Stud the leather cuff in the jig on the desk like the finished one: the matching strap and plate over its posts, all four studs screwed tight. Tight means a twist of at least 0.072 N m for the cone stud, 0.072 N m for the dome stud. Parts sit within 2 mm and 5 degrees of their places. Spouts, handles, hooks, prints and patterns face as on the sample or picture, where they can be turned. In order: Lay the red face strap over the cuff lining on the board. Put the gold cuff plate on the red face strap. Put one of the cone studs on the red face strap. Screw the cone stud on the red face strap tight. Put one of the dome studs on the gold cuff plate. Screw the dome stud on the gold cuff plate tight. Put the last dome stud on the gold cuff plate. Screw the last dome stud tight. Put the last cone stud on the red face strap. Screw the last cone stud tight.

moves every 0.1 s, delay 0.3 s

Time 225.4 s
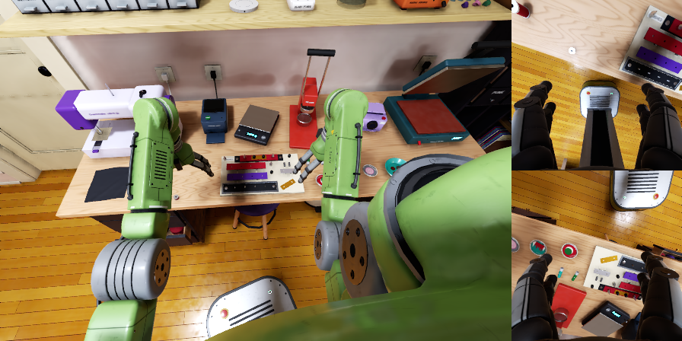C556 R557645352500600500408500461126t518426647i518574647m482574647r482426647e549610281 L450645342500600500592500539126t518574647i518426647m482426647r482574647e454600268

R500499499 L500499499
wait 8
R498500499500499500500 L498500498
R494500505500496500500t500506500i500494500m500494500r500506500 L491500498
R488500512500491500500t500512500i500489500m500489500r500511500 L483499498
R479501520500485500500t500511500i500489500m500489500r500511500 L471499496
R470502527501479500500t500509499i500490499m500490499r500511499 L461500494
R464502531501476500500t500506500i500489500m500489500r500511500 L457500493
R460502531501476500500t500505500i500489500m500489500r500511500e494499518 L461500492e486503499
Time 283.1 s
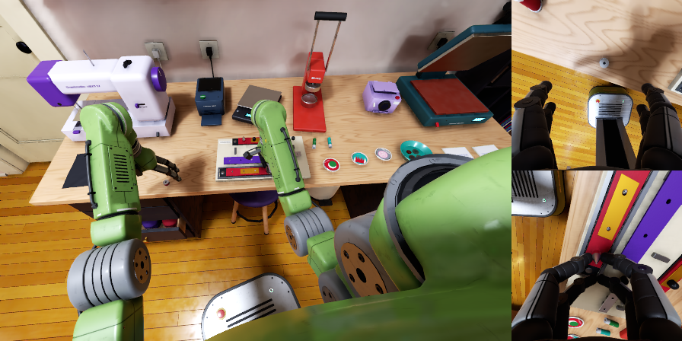C556 R519659364510599505455500589009t518488646i518513646m482507644r482493644e538626294 L425645338500600500592500539126t518574647i518426647m482426647r482574647e446600266

Rt501521489i499471484
R499501499500500500500t501521489i499471484m500479487r500521487
R500501499500502500500i499471485m500479488r500521488
R500501498500508500500i499471485e500496499 Le500501501
R500501495500528501500i499471485
R500501493500547501500i499471485
R500501492500556500500i499471485
R498501492500557500500i499472485
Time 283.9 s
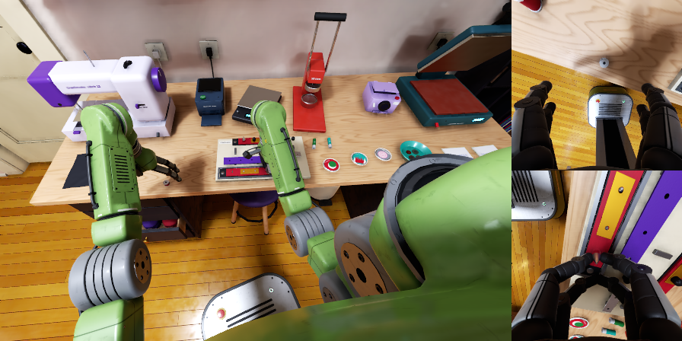C556 R519660363510599504465500594007t518489646i518512646m482505643r482495643e538626294 L425646338500600500592500539126t518574647i518426647m482426647r482574647e446601266

R497501493500550500500i499472485
R496501495500541500500i498473485
R497501497500524500500i498473486
Ri498474486
Ri498475487
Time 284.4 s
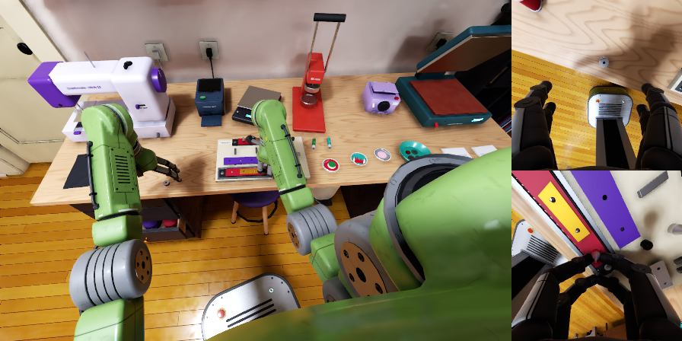C556 R519660360509599495557499582006t517489646i518510645m482505643r482495643e538621294 L425646338500600500592500539126t518574647i518426647m482426647r482574647e445601267

Ri498475487
Rt501516493i498481491m500484492r500516492
Rt500505498i499493498m500494498r500506498
R497500501t500499500i500501500m500501500r500499500
R497499501t500499500
R498499501t501499499i500501499m500501499r500499499
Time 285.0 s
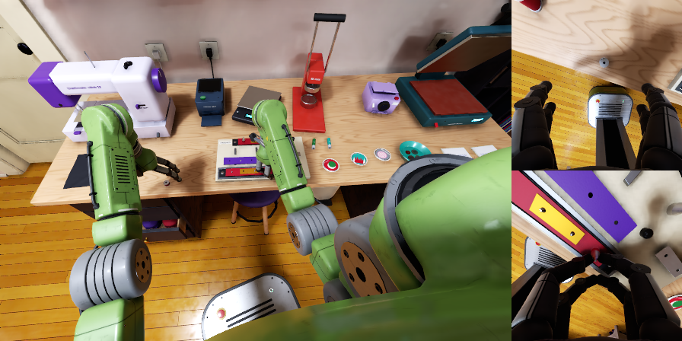C556 R519660359508599493568499574004t517489646i518509645m482505643r482495643e538620293 L424646338500600500592500539126t518574647i518426647m482426647r482574647e445601267

R499498500499494499500t501499500i500501500m500502500r500498500
R500496500498485498500t501498500i500502500m500502500r500498500
R501496503498467498500
R502497505499450499500t500499500
R502498506500443500500t500501500
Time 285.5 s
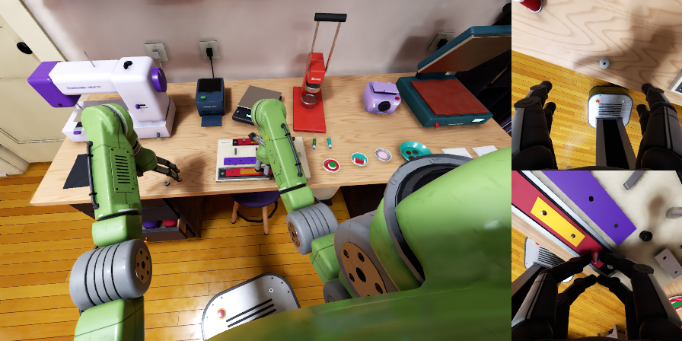C556 R519660359509599493566499575011t517485646i518513645m482508644r482492644e538619293 L425646338500600500592500539126t518574647i518426647m482426647r482574647e446601266

R501500506501444500500t500500499i500501500m500504501r500497501
R499501505501453500500t500499500
R499502504500466500500t500499500r500497501
R499501502500482500500
R500500500
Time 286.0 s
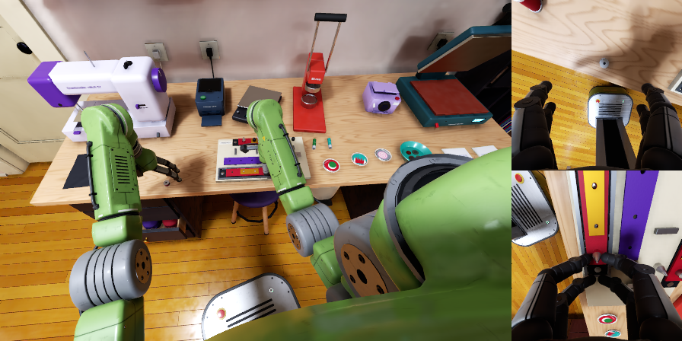C556 R519659362514599502485500599014t517485646i518514645m482510644r482490644e538617291 L425646338500600500592500539126t518574647i518426647m482426647r482574647e446601266

hold
R501499499500500500500
Ri500501501m500502501r500498501
Rt501499500m500503501r500497501
Rt501501501i500500501m500501502r500499502
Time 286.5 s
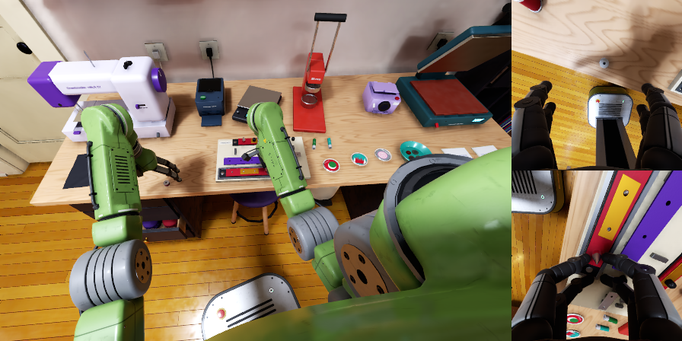C556 R519659364512599507454500589016t517484646i518515645m482513645r482488645e539618290 L425646338500600500592500539126t518574647i518426647m482426647r482574647e446601266

R500500499t501503500i500496500m500498501r500502501
Rt500504501m500497501
Rt500501499i500497499m500498499r500502499
Rt500503498i500493497m500495497r500506497
Rt500503498m500495497
Rt500505499i500493498m500495499r500505499
R500500499t500504499
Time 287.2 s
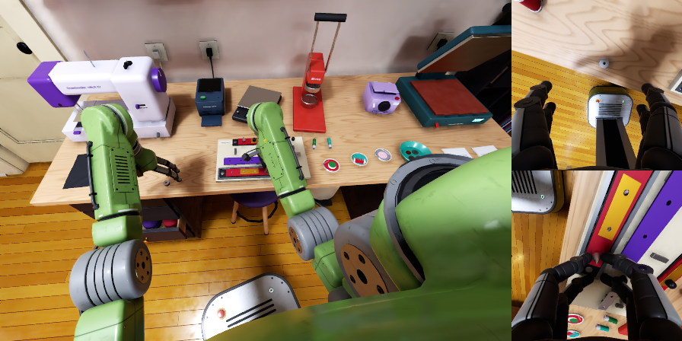C556 R519660364512599507454500589012t518486647i518514647m482512646r482488646e539618290 L425646338500600500592500539126t518574647i518426647m482426647r482574647e446601266

R500500499500500501500m500498500r500502500
R500501499499500502500
R500502499498500503500
hold
hold
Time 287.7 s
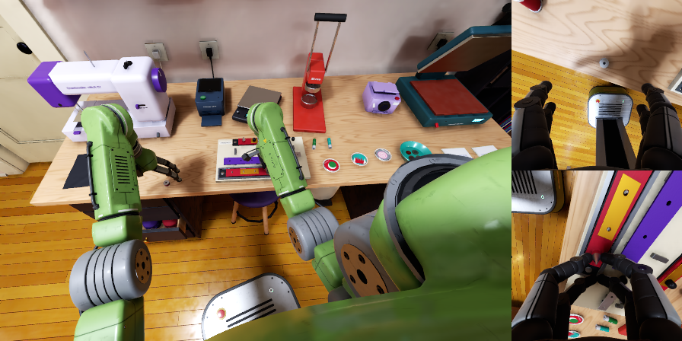C556 R519660364511599506454500589010t518487646i518513646m482507645r482493645e539618290 L425646338500600500592500539126t518574647i518426647m482426647r482574647e446601266

Rt500506498i500490496m500496498r500505498
R500501499t500513495i500481491m500487493r500514493
Rt500520491i500472485m500477487r500523487
Rt500520490i500471484m500477487r500522486
Rt500520490r500522487
R500502498500503500500
R500502498500509500500
R501502495500528500500
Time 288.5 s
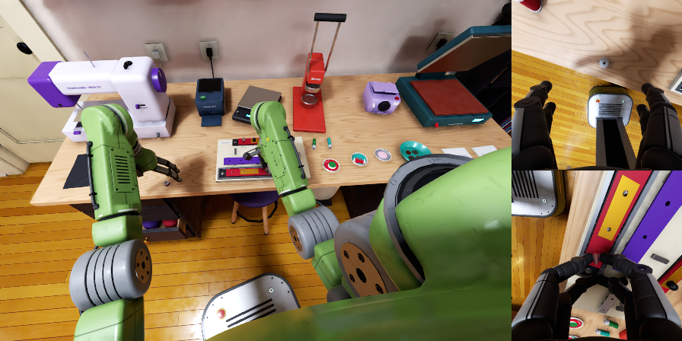C556 R519660364509599505454500589007t518488646i518512645m482505643r482495644e539618291 L425646338500600500592500539126t518574647i518426647m482426647r482574647e446601266

R501502492500548500500
R500502492500557499500
R499502492500557499500
R498501493500551500500
R497502494500542500500
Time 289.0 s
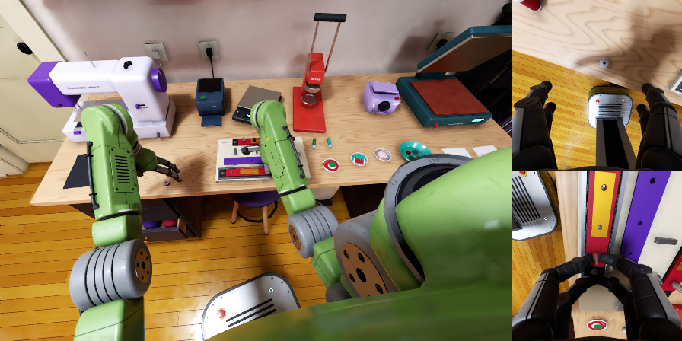C556 R519660362510600501493500600007t517489645i518512645m482505643r482495644e539619292 L425646338500600500592500539126t518574647i518426647m482426647r482574647e446601266

R498502497500525500500
Rt503519490i499473486
hold
Ri499474486
Rt502515493i499480491m500483491r500517491
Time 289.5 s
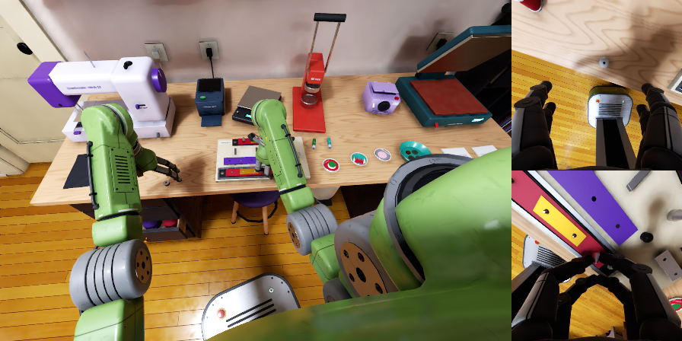C556 R518660359507600494567500575006t516489645i518510645m482505643r482495644e538620293 L425646338500600500592500539126t518574647i518426647m482426647r482574647e445601266

R499501500t501505498i500493497m500494497r500506497
Rt500499500i500501500m500501500r500499500
R499500500t500499500m500501500r500499500
R499499500t500499500i500501500m500501500r500499500
R499496499t500498500i500502500m500502500r500498500
R500492499t500496500i500504500m500503500r500497500
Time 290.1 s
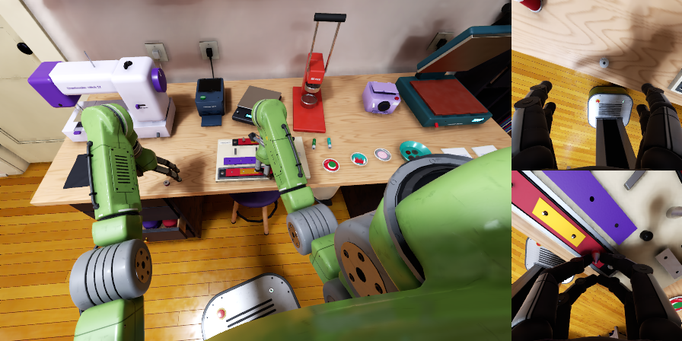C556 R518660359507600494568500574010t516486646i518512645m482507644r482493644e538619293 L425646338500600500592500539126t518574647i518426647m482426647r482574647e446601266

R501486499500496500500
R502482501500490500500t501498500i500502501m500506501r500493501
R506483511500477499500i500502501m500507501r500492501
R511487521500464499500t502499500i500502501m500507502r500493502
R514493527500456499500i500502501r500495502
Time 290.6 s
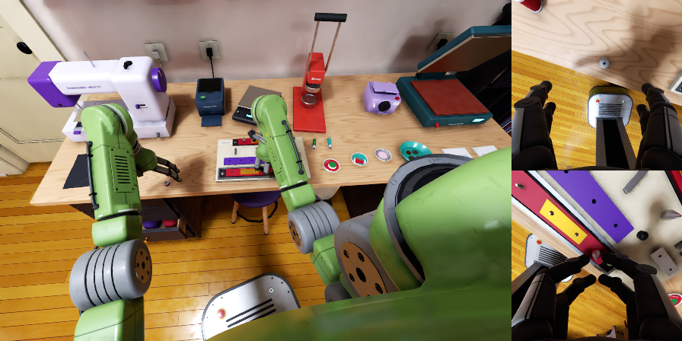C556 R518655359508600494562500578018t516482646i518516645m482511644r482490644e538614293 L425646338500600500592500539126t518574647i518426647m482426647r482574647e446601266

R516499530500451499500m500503501r500497501
R516500531500449499500m500502501
R516500530501449500500i500501500
R517500530501450500500
R517501530501450499500
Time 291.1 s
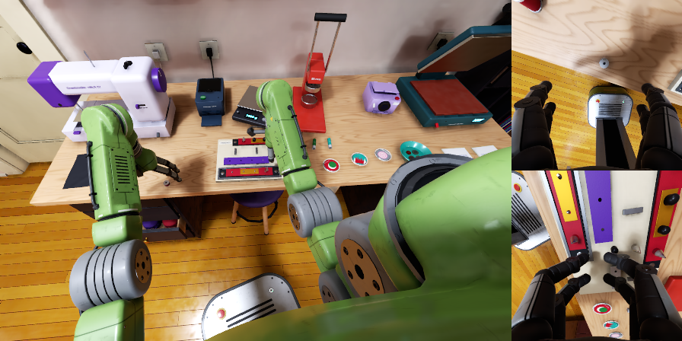C556 R525652372512599500494500600021t518481646i518518646m482518646r482482647e538610299 L425646338500600500592500539126t518574647i518426647m482426647r482574647e446601266

R517500531502449499500t500500501
R517500531502449500500
R517500530501449500500
R516500528501450500500
R513500524502451500500
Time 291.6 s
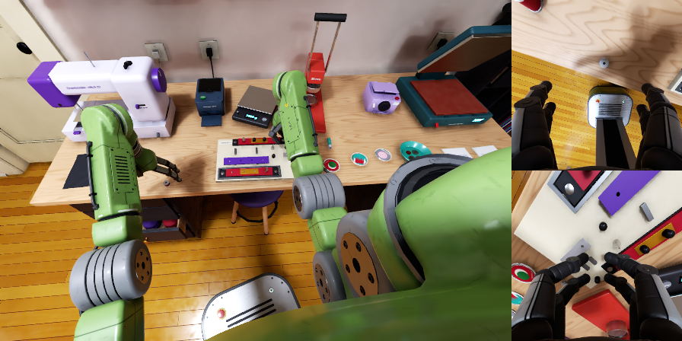C556 R534652390507599510415500553022t518481647i518519646m482519647r482481646e541608308 L425646338500600500592500539126t518574647i518426647m482426647r482574647e446601266

R511500519502454500500
R508499512502466500500
R505499507501479500500
R502500503501490500500
hold
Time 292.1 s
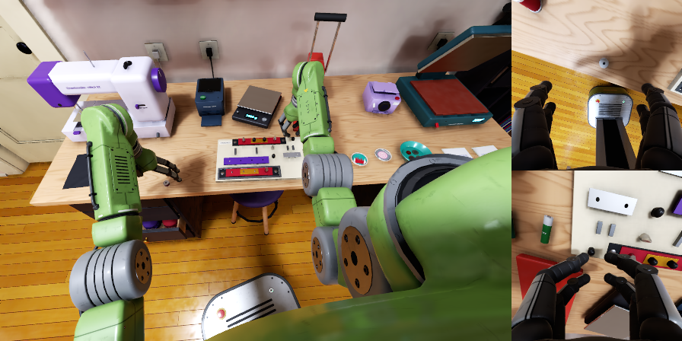C556 R540653404495599513406500467022t518481647i518519646m482519647r482481646e546602318 L425646337500600500592500539126t518574647i518426647m482426647r482574647e446601265

hold
hold
hold
hold
R499498499
hold
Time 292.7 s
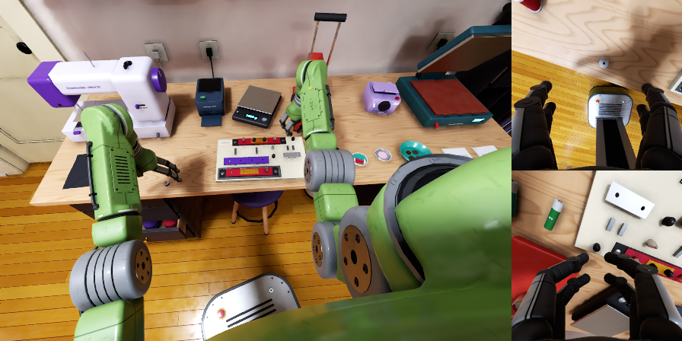C556 R541653405493599513411500455022t518481647i518519646m482519647r482481646e547601320 L425646337500600500592500539126t518574647i518426647m482426647r482574647e446601265

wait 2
R500505499
R500511499
R500514500
R500515500
R500511499500500500500
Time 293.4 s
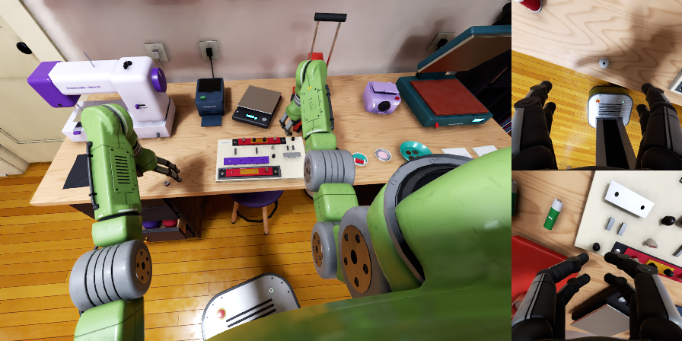C556 R541654405494599513411500455022t518481647i518519646m482519647r482481646e547601320 L425646337500600500592500539126t518574647i518426647m482426647r482574647e446601265

R500507498
R499503498
hold
hold
R500499499
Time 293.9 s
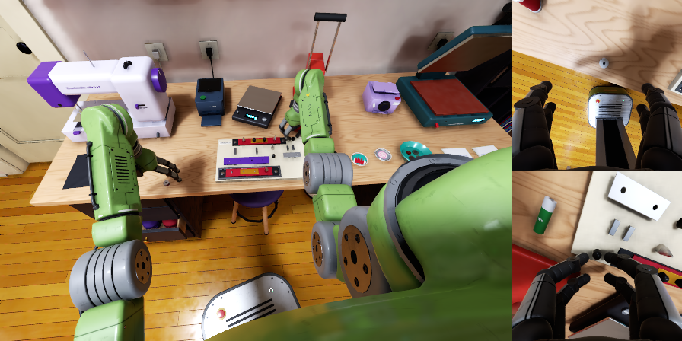C556 R541660406494599513411500455022t518481647i518519646m482519647r482481646e547604320 L425646337500600500592500539126t518574647i518426647m482426647r482574647e446601265

Rt500504500i500498500m500497500r500502500
Rt500506500i500496500m500495500r500505500
R500499499t500506500i500496500m500495500
Ri500496500m500495500r500505500
Ri500495500
Rt500504498i500495498m500495498r500504498
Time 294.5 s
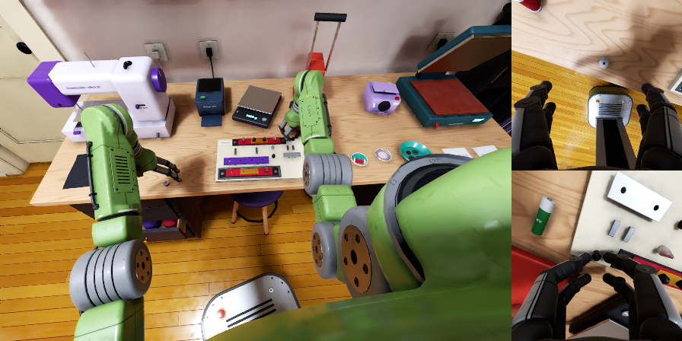C556 R541661406494599513411500455015t518486647i518517646m482516647r482484646e547604320 L425646337500600500592500539126t518574647i518426647m482426647r482574647e446601265

Rt500508496i500491496m500491496r500508496
hold
Ri500491497m500494498r500506498
Rt500507498
hold
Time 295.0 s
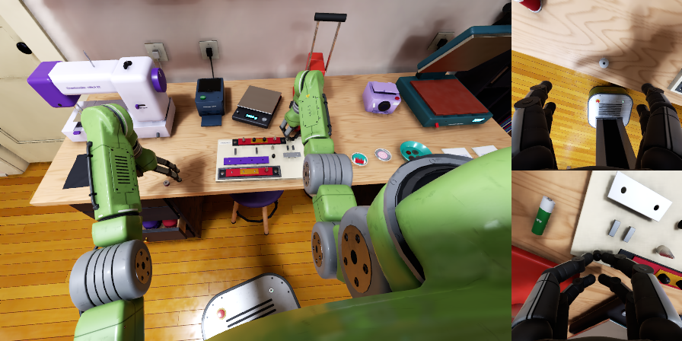C556 R541661406494599513411500455009t518489646i518514646m482507644r482492644e547604320 L425646337500600500592500539126t518574647i518426647m482426647r482574647e446601265

R500500499
hold
Rt500506498i500492497m500498499r500502500
Rt500505498m500499499r500501500
R500499499t500504498i500494498m500501500r500499500
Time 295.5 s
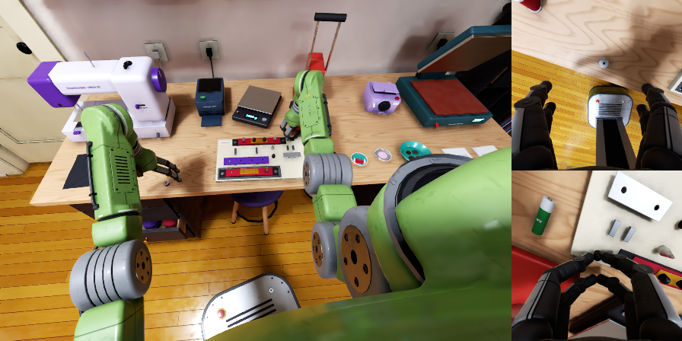C556 R541661406494599513411500455009t518489647i518514646m482506644r482493644e547604320 L425646337500600500592500539126t518574647i518426647m482426647r482574647e446601266

R500497499i500495498r500499500
R500494499t500503498m500501500
R499490499t500505498i500493497m500498499r500502499
R499486498500499500500t500506498i500491497m500496499r500504499
R499482497500493500500t500507498i500490497
R497481494500485500500m500496499
R491485486500472500500
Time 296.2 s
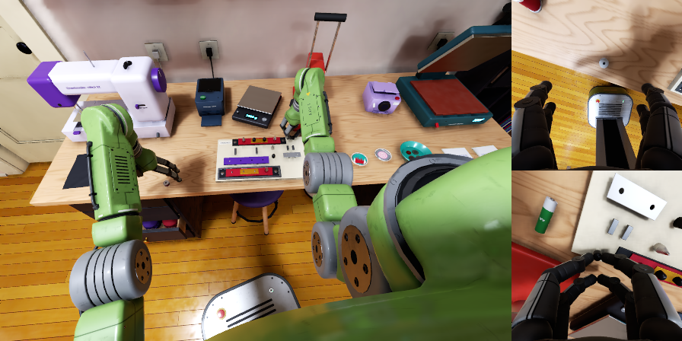C556 R541658406493599513411500455009t518489646i518514646m482507644r482492644e547604320 L425646337500600500592500539126t518574647i518426647m482426647r482574647e446601265

R486490479500459500500t500505498i500492497m500499499r500501499
R484495476500451500500t500504498i500494498m500501500r500499500
R484498475500447500500t500503499i500496499m500502501r500498501
R483499474500444500500t500503499i500497499m500503501r500498501
R483499474500444500500m500502501e493496494
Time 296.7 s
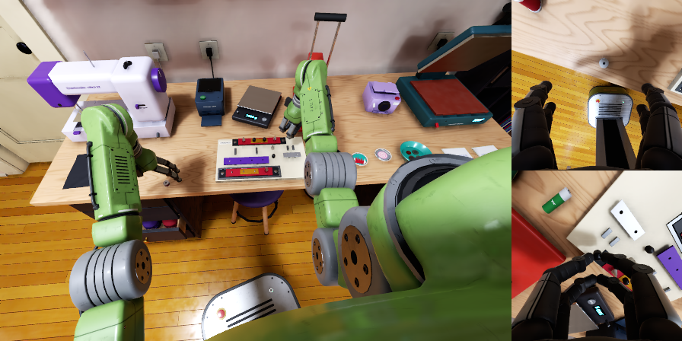C556 R537651399488599508444500417009t518489647i518514646m482506644r482493644e546600318 L425646337500600500592500539126t518574647i518426647m482426647r482574647e446601265

R483499475500445499500t500503499r500498501e492500494
R483500475500445500500t500502499i500497499m500501501e491500494
R482499474499444500500m500502501e491499493
R482499474499444500500i500498499r500498500e490500492
R482499474500444500500e489501490 Le500501501
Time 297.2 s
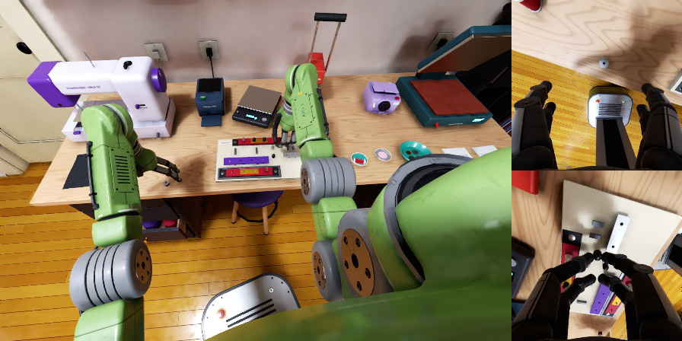C556 R528651385488599495542501409010t518489647i518515647m482509645r482490646e544598312 L425646337500600500592500539126t518574647i518426647m482426647r482574647e446602266

R482500474500444500500r500499500e490504487
R482500474500445500500t500503499i500494498m500498499r500502499e490506486
R483499474499446500500t500505498i500492497m500495498r500505498e491503484
R483499474499449500500t500506498i500491497m500494498r500506498e492503483
R484500475499455500500e494506482
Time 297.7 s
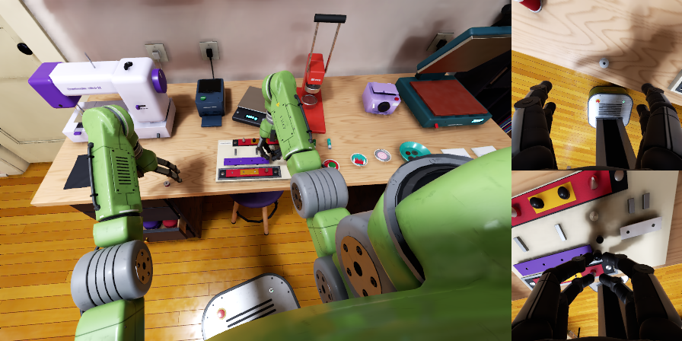C556 R518652371499599487600500492011t518489647i518515647m482511646r482488646e539599306 L425646337500600500592500539126t518574647i518426647m482426647r482574647e446602266

R485501478500468500500m500498499
R488502482500482500500t500504498i500494498m500501500r500500501
R492505487499492500500t500503499i500495499r500498501
R496508492t500502499i500496499m500502501
R499508496i500497499m500502501r500498501
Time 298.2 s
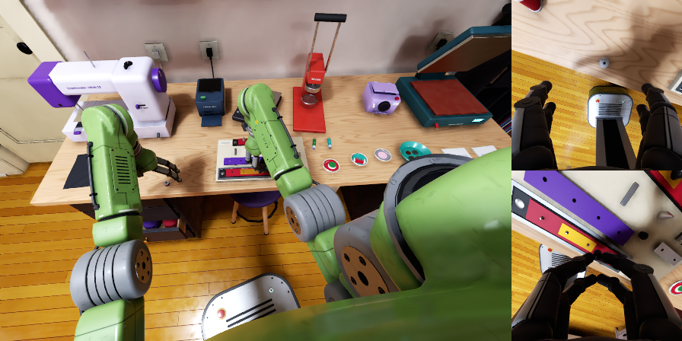C556 R510652358509599490576499565009t518489647i518514646m482507645r482493644e535602295 L425646338500600500592500539126t518574647i518426647m482426647r482574647e446602266

R500506499m500503501r500498501
Ri500498499
R500500499t500502499r500498500
Rm500501500
Ri500497499
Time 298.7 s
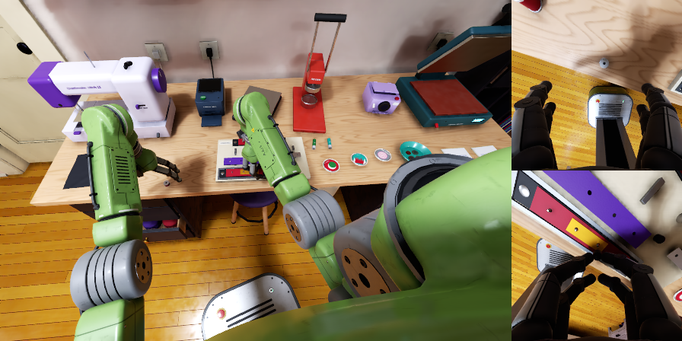C556 R508655356510599490574500568010t518489647i518515647m482509646r482490646e535604293 L425646338500600500592500539126t518574647i518426647m482426647r482574647e446602266

R500500500t500504499i500493498m500497499r500503499
R498502502t500506498i500491497m500494498r500506498
R496504504i500490496m500494497r500507497
R497505503i500492497m500497499r500503499
R499505501t500504498i500494498m500500501r500500501
R500504499t500503499i500496499m500501501r500498501
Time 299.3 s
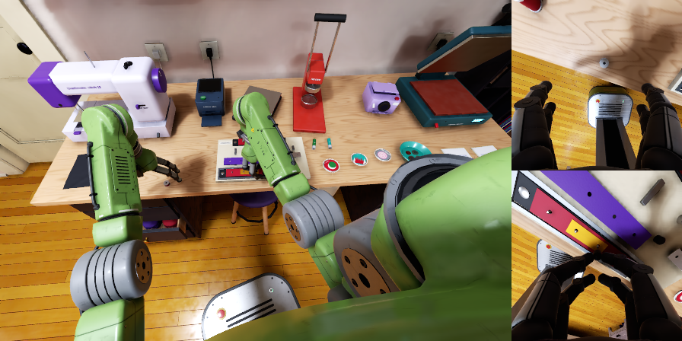C556 R508656356510599489574500567009t518489647i518514647m482508645r482491645e535604294 L425646338500600500592500539126t518574647i518426647m482426647r482574647e446602266

R501503499m500502501
R500502499t500502500i500497499r500498501
Rm500502501r500498501
Rt500502499i500497499m500502500
Rt500501499i500497499m500502500r500498500
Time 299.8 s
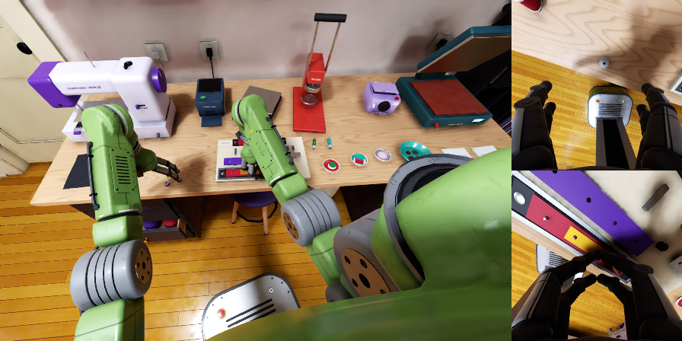C556 R507658357510599490574500567009t518489647i518514647m482508645r482492645e534606294 L425646338500600500592500539126t518574647i518426647m482426647r482574647e446602266

R500501499500502500500
R499501498500511500500t500501500
R498501497500524500500t500503499i500494498m500498499r500502499
R495501498500540500500t500505498i500491497m500495498r500505498
R493501498500553500500
R493501499500558501500e502509502
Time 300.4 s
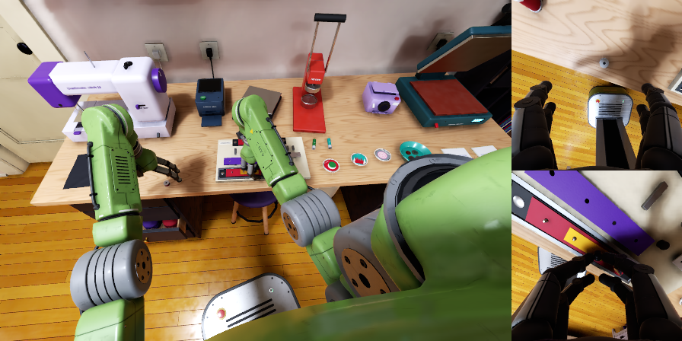C556 R507659357509599489578500562010t518489647i518515647m482510646r482489646e534606295 L425646338500600500592500539126t518574647i518426647m482426647r482574647e446602266

R493501501500559501500i500492498e503505500
R493501503499560500500t501504499m500499500
R494501504499560500500i500493498r500501500
R496501505500560500500
R497501506500559501500t500503499i500494498m500501500r500499500
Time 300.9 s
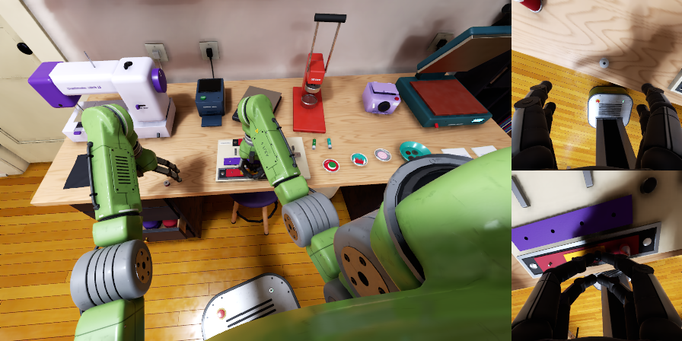C556 R503659357496599487596500474009t518490646i518514646m482507644r482492645e535610295 L425646338500600500592500539126t518574647i518426647m482426647r482574647e446602266

R499501507500559501500t500502499i500495498r500499500
R501501507500560500500i500496499m500502501r500498501
R502501507500560500500m500502501r500498501
R503501506500559501500t500503499i500495498m500501500r500499500
R505501505500560501500m500499500r500501500
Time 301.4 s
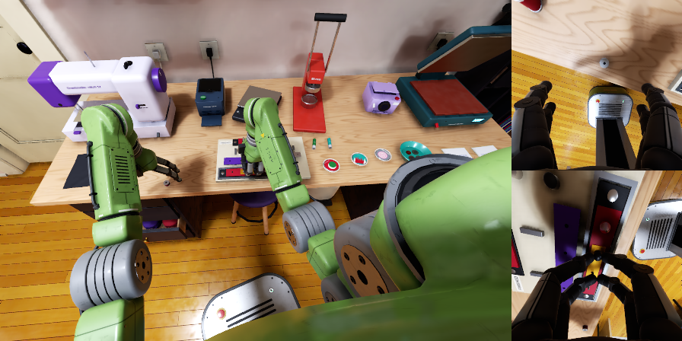C556 R500658361486599498520501402009t518489647i518514646m482508645r482492645e537621294 L425646338500600500592500539126t518574647i518426647m482426647r482574647e446602266

R507501504499560500500
R508500503499559500500t500505498i500493498m500497499r500503499
R508500501500559500500
R508501499500560500500t500504499i500494499m500499500r500501500
R508501498500558500500m500501500r500499500
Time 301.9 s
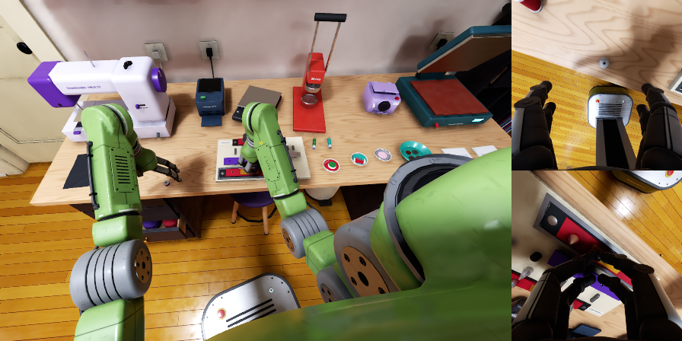C556 R502658365491599511421500439009t518489647i518514646m482508645r482491645e536629293 L425646338500600500592500539126t518574647i518426647m482426647r482574647e446602266

R507500497500550500500t501503499i500495498
R505500496500539500500i500496498m500502500r500498500
R503501497500522500500t501502499i499496499m500502501r500498501
R501501498500508500500i500497499m500502501
R501500499t500503499i500495499m500499500r500501500
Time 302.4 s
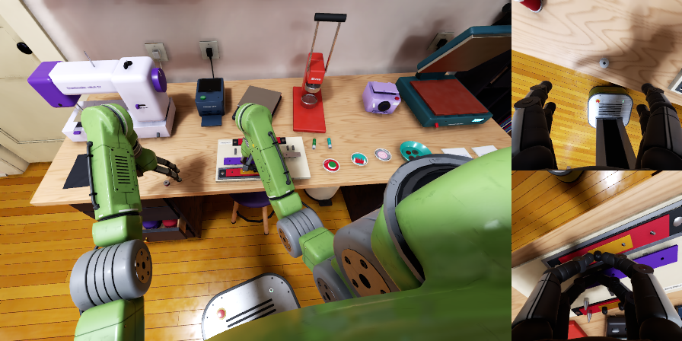C556 R507658365505599513408500539009t518489647i518514646m482508645r482492645e534631295 L425646338500600500592500539126t518574647i518426647m482426647r482574647e446602266

Rt500504499i500493498m500498499r500502499
R500500499500498499500t500503499i500495498
R499499500500493499500t500501500i500498500m500501500r500499500
R497498501500485500500t500499500i500501500m500502501r500498501
R495497502500468500500t500498500i500502500m500503501r500497501
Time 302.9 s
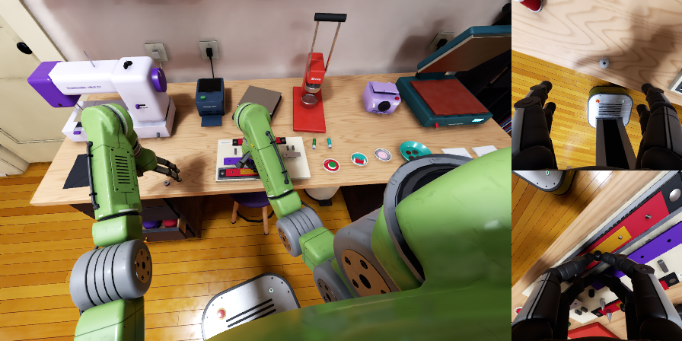C556 R507658364507599511418499557009t519489647i518515646m482508645r482491645e534630295 L425646338500600500592500539126t518574647i518426647m482426647r482574647e446602266

R494496501500451500500i500503500m500503501r500496501
R493496500500443500500t500498499i500503500m500504500r500496500
R492498499501442500500t500495499i500504500m500505500r500495500
R493499497501442500500i500502500m500505500r500496500
R494499495500442500500t500497500i500500501m500504501r500497501
